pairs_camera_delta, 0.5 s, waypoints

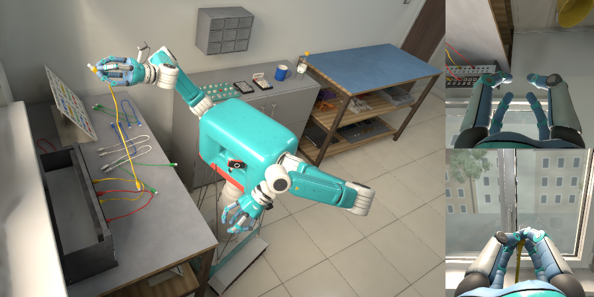R -346 -225 908, -77 4 -63, -62 12 77, 6, tips 0 -1 121, 7 0 123, 0 18 122, -12 0 122. L 28 242 1012, -63 72 30, 76 64 8, 36, tips 0 25 123, 25 0 123, 0 -25 123, -25 0 123. Base. Camera 1164, 14 -74 -66

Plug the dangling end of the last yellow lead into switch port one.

R: position x=+2 y=-2 z=+0 rotation rx=-0.1 ry=-0.1 rz=+0.0 grip=-6 thumb thumb_x=+0 thumb_y=+16 thumb_z=-12 index index_x=-27 index_y=+0 index_z=-21 middle middle_x=+7 middle_y=-31 middle_z=-22 ring ring_x=+19 ring_y=+8 ring_z=-13 | L: position x=+1 y=-1 z=+0 rotation rx=-0.1 ry=-0.1 rz=+0.1 grip=-1 thumb thumb_x=+0 thumb_y=+0 thumb_z=+0 index index_x=+0 index_y=+0 index_z=+0 middle middle_x=+0 middle_y=+0 middle_z=+0 ring ring_x=+0 ring_y=+0 ring_z=+0
